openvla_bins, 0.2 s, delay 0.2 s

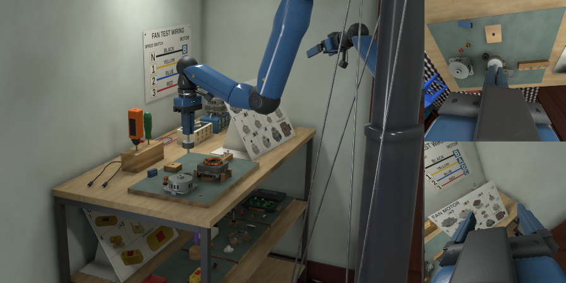R 423 -347 2232, -43 17 89, 88 -13 46, 94. L -85 -38 1996, 0 96 29, 67 -21 71, 8. Base. Camera 713, 0 -96 -29

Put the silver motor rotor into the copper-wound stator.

128 128 128 128 128 128 255 150 131 118 128 128 128 0 128 128 128
